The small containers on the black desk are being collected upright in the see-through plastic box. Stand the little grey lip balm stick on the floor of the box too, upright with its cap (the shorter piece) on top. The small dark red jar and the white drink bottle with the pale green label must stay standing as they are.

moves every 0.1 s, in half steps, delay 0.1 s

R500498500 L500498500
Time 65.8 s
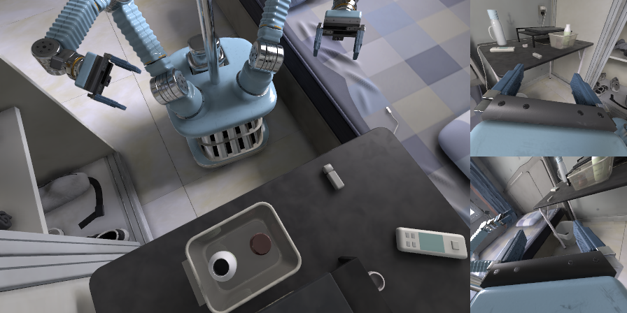C570 R428639348593509464463532413094e393645446 L564640377475507403405517526094e543656502

R500494500 L500494500
R500482500e500484500 L500482500e500484500
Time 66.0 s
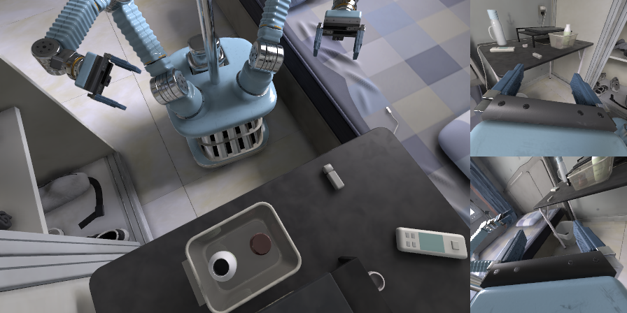C570 R428639348593509464463532413094e393645446 L564640377475507403405517526094e543656502

R500466500e500466500 L501466498e500466500
R498450499e500454500 L501450498e500452500
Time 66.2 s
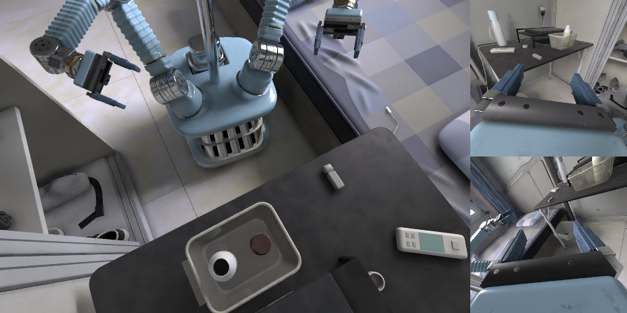C570 R428637348593509464463532413094e393644446 L564637377475507403405517526094e543655502

R498442499e501452498 L500442500e497450496
R501446498e501454498 L500446500e498452499
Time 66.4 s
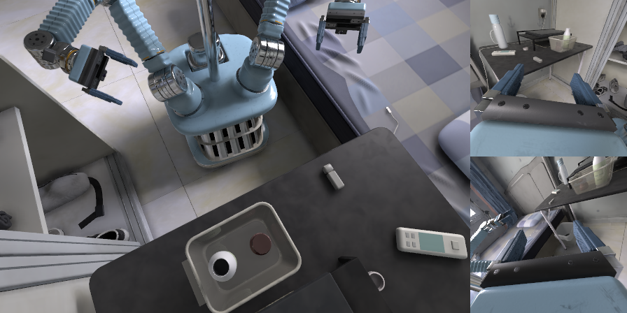C570 R428632348593509464463532413094e393639446 L564632377475507403405517526094e543650502

R501452498e500456500 L500452500e500454500
R500454500e500456500 L500454500e500456500
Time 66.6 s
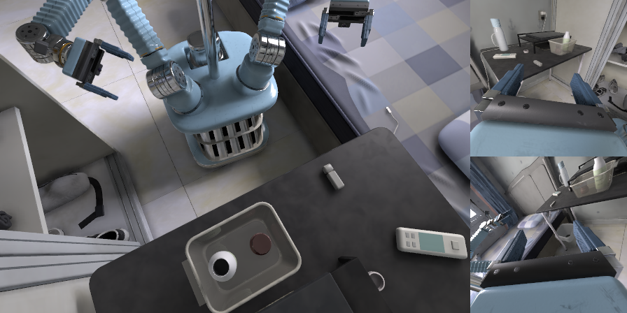C570 R428626348593509464463532413094e394635446 L564627377475507403405517526094e542645501

R500456500e500456500 L500454500e500456500
R500456500e500456500 L498454499e500458500
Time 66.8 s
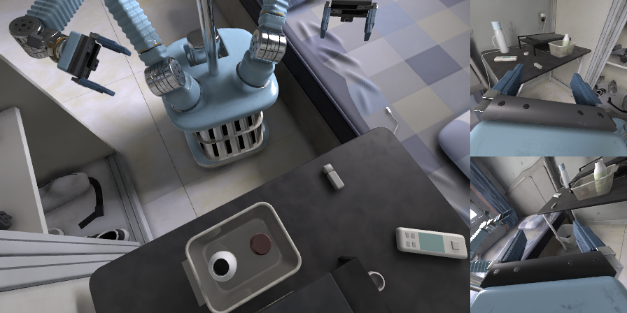C570 R428622348593509464463532413094e393630446 L564622377475507403405517526094e542640501

R500458500e500458500 L498458499e502458501
R500466500e499458502 L500468500e503462504
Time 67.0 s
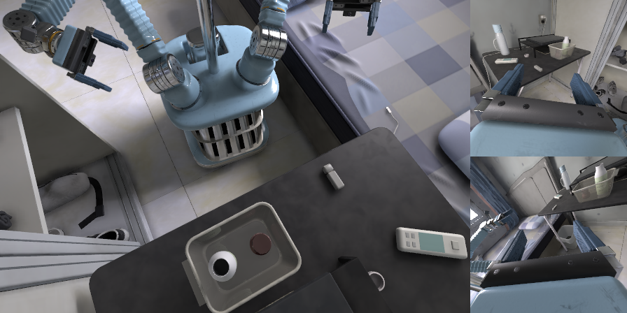C570 R428617348593509464463532413094e394625446 L564617377475507403405517526094e542636501

Re499474502 L501484498e503478504
L501494498
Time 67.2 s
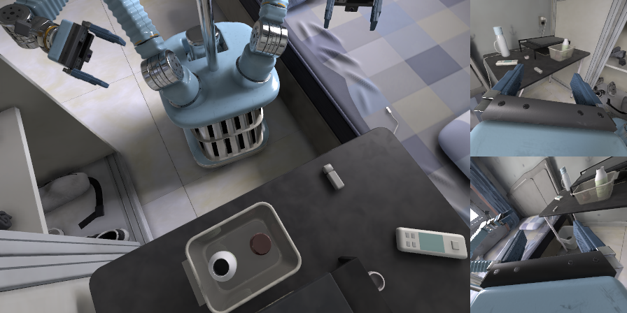C570 R428614348593509464463532413094e393620446 L564615377475507403405517526094e543631502

hold
L500496500
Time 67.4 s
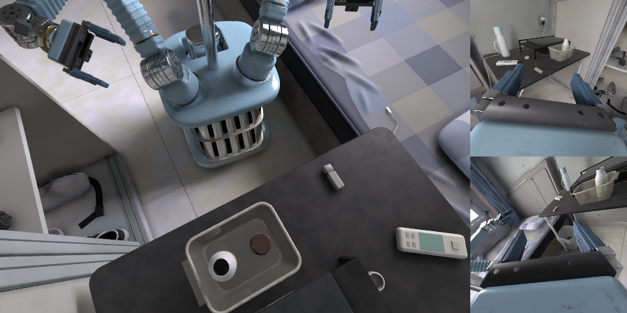C570 R428615348593509464463532413094e393620446 L564615377475507403405517526094e543631502

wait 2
R501496498
R504494488500502500500
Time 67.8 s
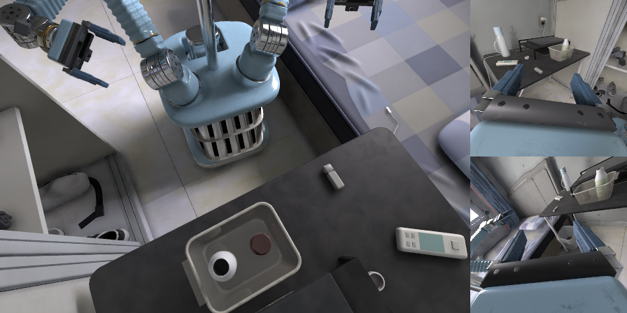C570 R428615348593509464463532413094e393620446 L564615377475507403405517526094e543631502

R509492471499504502500
R518490449498506504500e489484469
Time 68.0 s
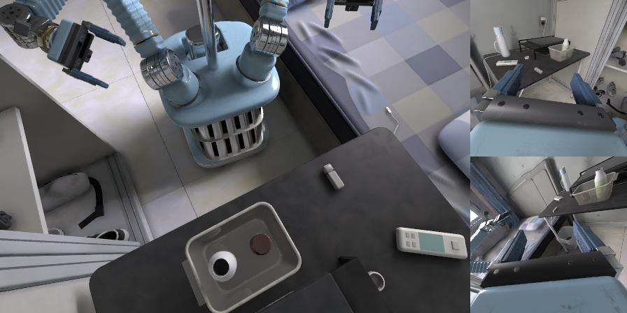C570 R428614347592509463462532413094e394620446 L564615377475507403405517526094e543631502

R530486427496508503500e485480456
R540482408496512503500e487474443
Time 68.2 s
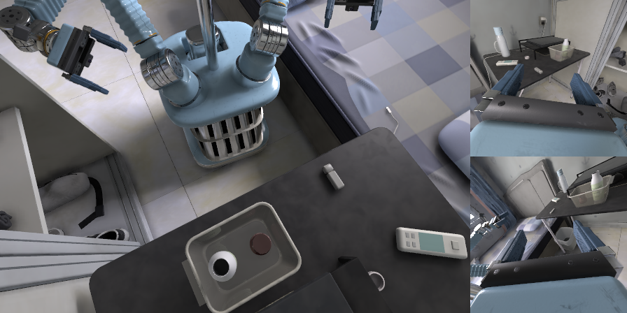C570 R430613341591510461460531414094e393618443 L564615377475507403405517526094e543631502

R553480392495514504500e491468432
R568480380494516506500e494464418
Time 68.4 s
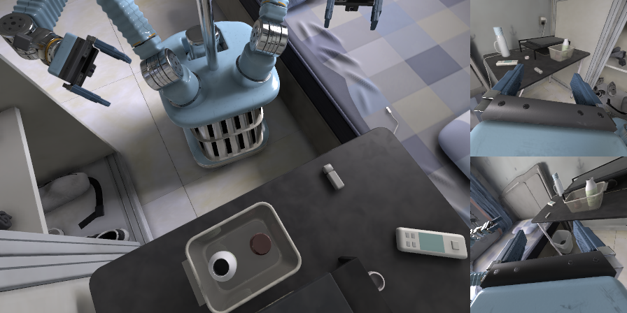C570 R435612331590511457456529415094e391615437 L564615377475507403405517526094e543631502

R587482372493518505500e500464407
R605484366493520505500e507464397
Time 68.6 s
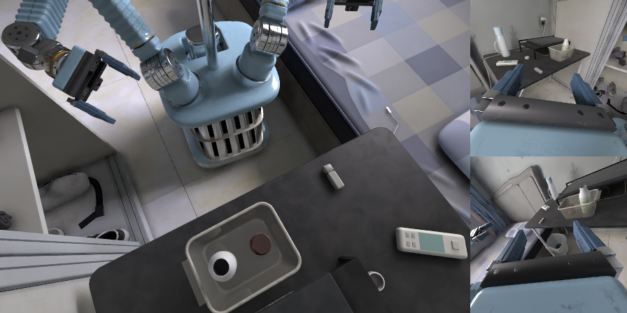C570 R442610319587512452451526417094e391612428 L564615377475507403405517526094e543631502

R625490367493520505500e519466388
R641496376493520505500e531468383
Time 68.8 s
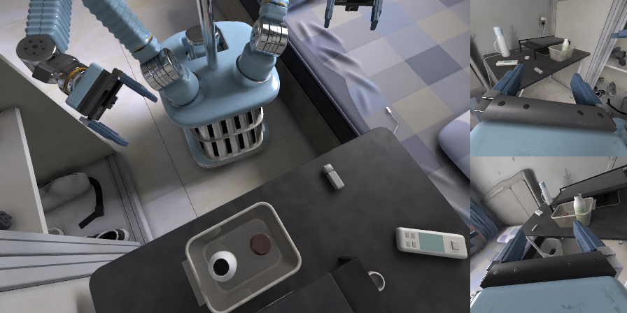C570 R457609302583513445444522420094e392606412 L564615377475507403405517525094e543631502

R656504390493520505500e542474382
R668512410494522506500
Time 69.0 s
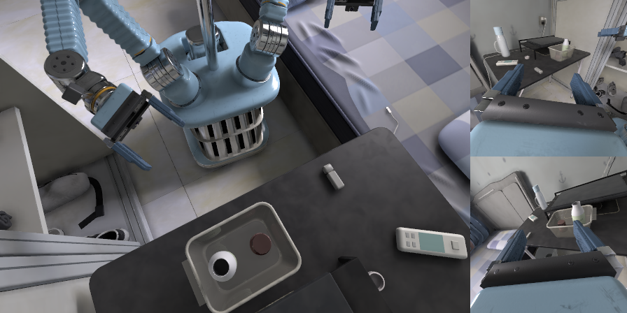C570 R469609292580514441440520423094e394604405 L564615377475507403405517525094e543631502

R675524430497522505500
R679536453499520506500
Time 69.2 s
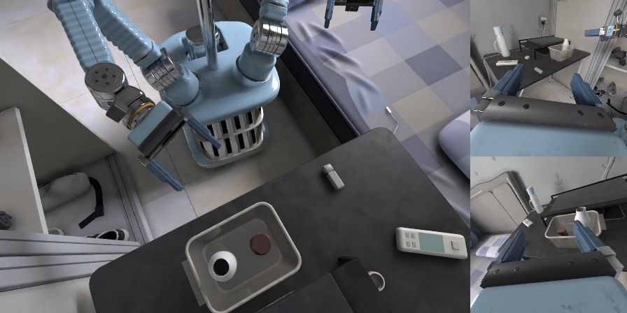C570 R486611284575515435434517427094e400602393 L564615377475507403405517525094e543631502

R679550475501520507500
R671556498503520511500
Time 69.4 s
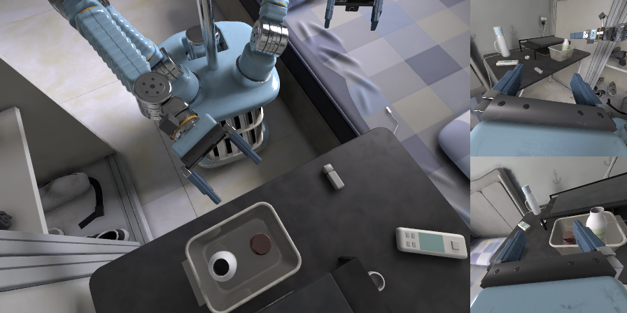C570 R504616279570517431429516432094e408601382 L564615377475507403405517525094e543631502

R660564519507520513500
R643574538508518515500e603516435
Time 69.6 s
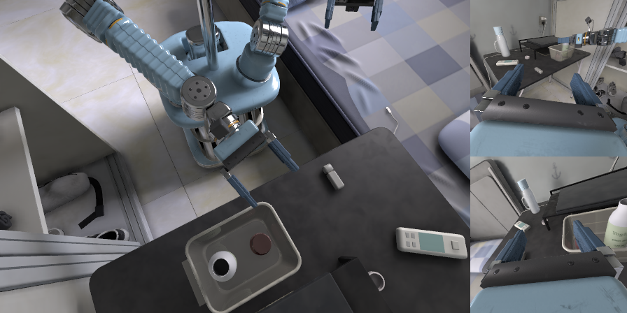C570 R521622279564521426423514437094e417602373 L564615376475507403405517525094e543631502

R623580550508516515500e596522443
R601578556508514515500e592524456
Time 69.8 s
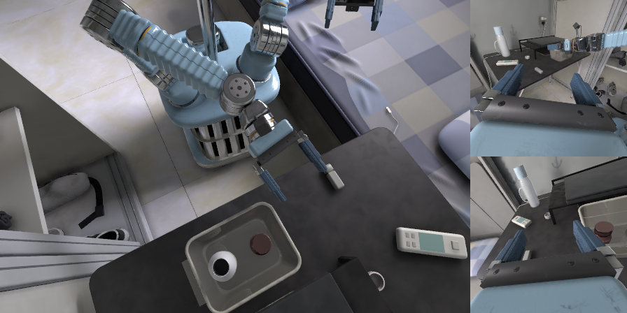C570 R536630283558526423419511442094e428603366 L564615377475507403405517525094e543631502

R584574563509512516500e587524469
R566568563509512516500e577524480
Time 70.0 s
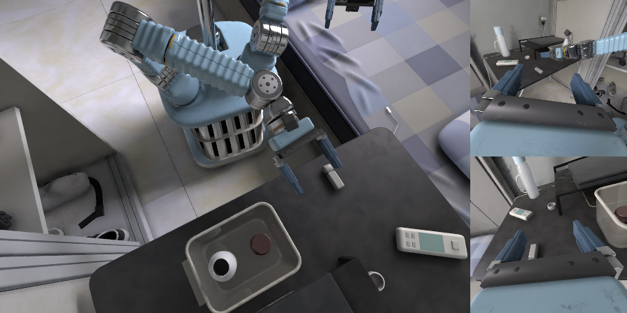C570 R546639289553532421416508447094e438606361 L564615376475507403405517525094e543631502

R550558556508510515500e565522485
R536548547504508514500e551520489
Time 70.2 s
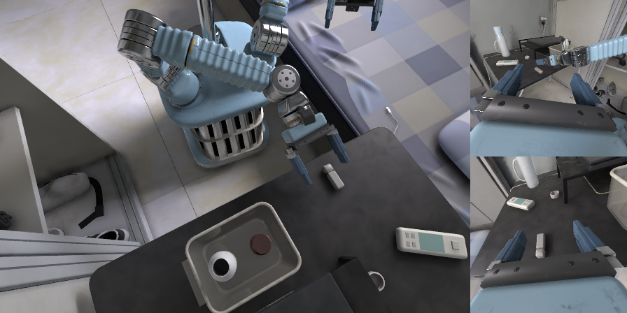C570 R552646295547538420413505451094e446608359 L564615377475507403405517526094e543631502

R523534537503504511500e538514493
R514520525503502506500e522510496
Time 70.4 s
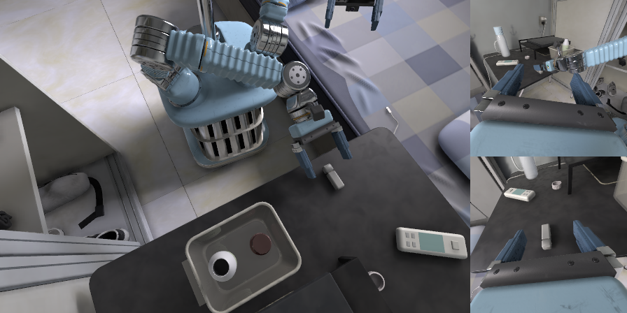C570 R556651300543541420412501453094e451610358 L564615377475507403405517526094e543631502

R503506511
R499500502
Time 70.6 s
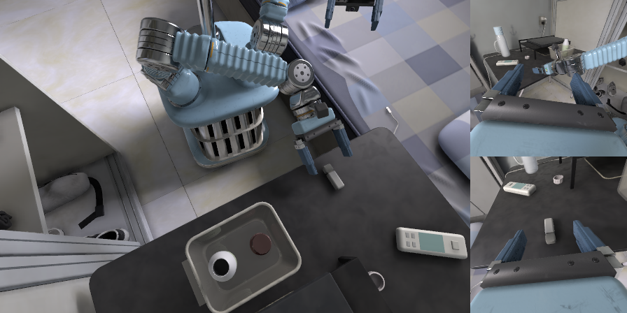C570 R557653302542543420412500453094e454611357 L564615377475507403405517526094e543631502

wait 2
R497496501
hold
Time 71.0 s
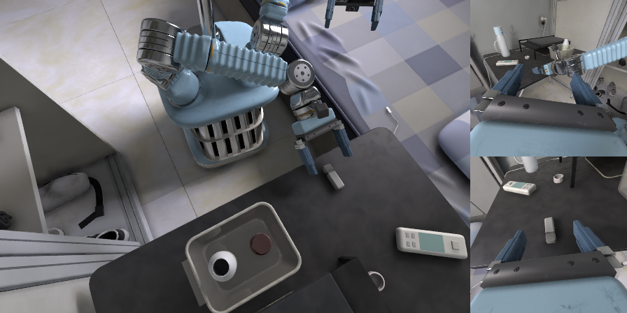C570 R557653302542543420412500453094e454611357 L564615377475507403405517526094e543631502

hold
R496494503
R496492503
hold
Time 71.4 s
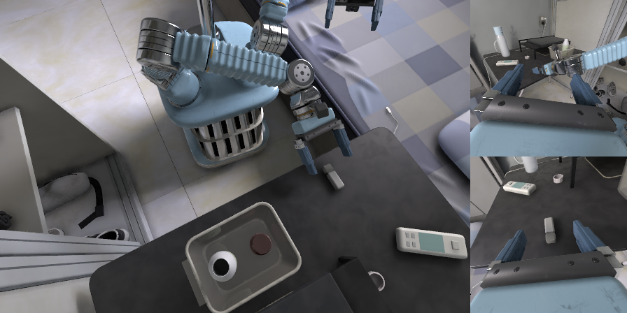C570 R557653302542543420412500453094e454611357 L564615377475507403405517526094e543631502

R497496501
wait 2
R499506497500500500460
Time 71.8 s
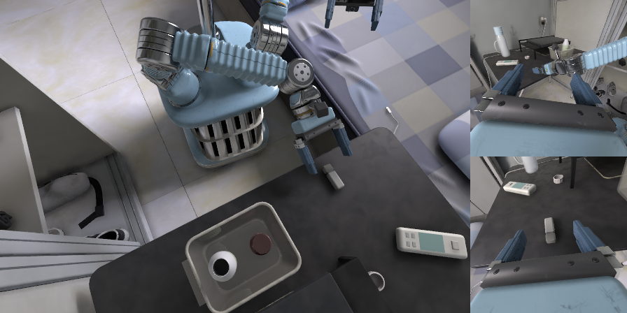C570 R557652302542543420412500453094e454611357 L564615377475507403405517526094e543631502

R501516494500500500460
R503524490500502500463
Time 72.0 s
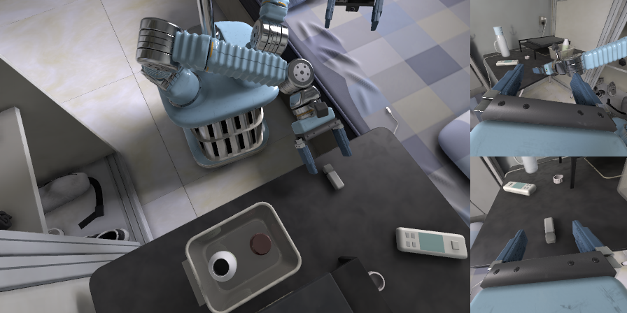C570 R557653301542543420412500453077e454612357 L564615377475507403405517526094e543631502

R504524493
R502518496
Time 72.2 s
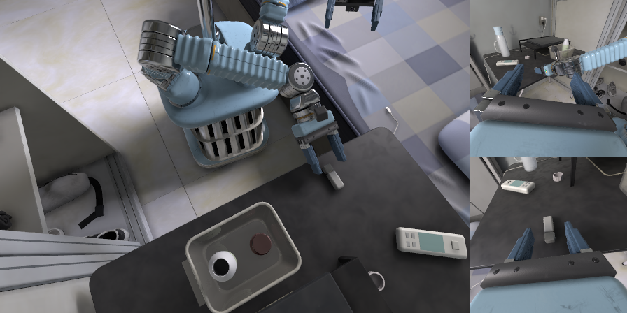C570 R557656300542543420411500454048e456613356 L564615377475507403405517526094e543631502

R498510499
hold
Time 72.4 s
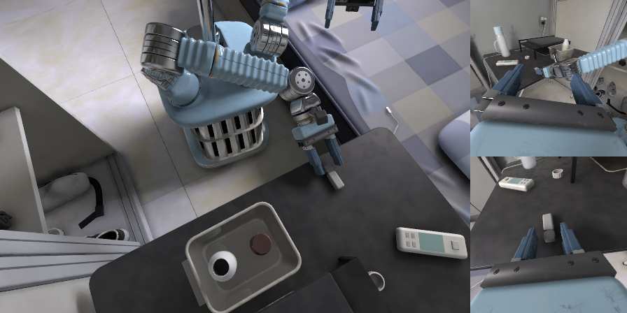C570 R558658300542543420411500454047e456613356 L564615377475507403405517526094e543631502

hold
R499498502
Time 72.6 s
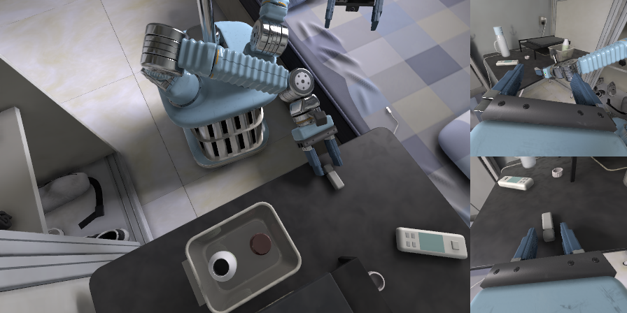C570 R558659300542543420411500454047e456613355 L564615377475507403405517526094e543631502

R499498502498500499472
hold
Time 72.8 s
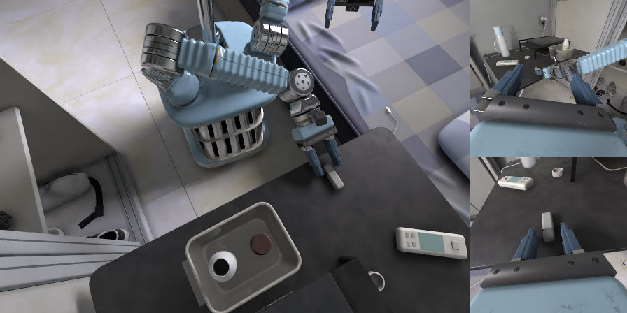C570 R558659300542543420411500454047e456613355 L564615377475507403405517526094e543631502

R497496501
hold
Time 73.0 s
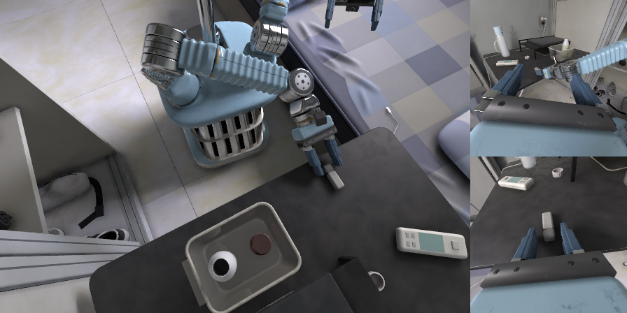C570 R558659300542542419411500454047e456613356 L564615377475507403405517526094e543631502

hold
hold
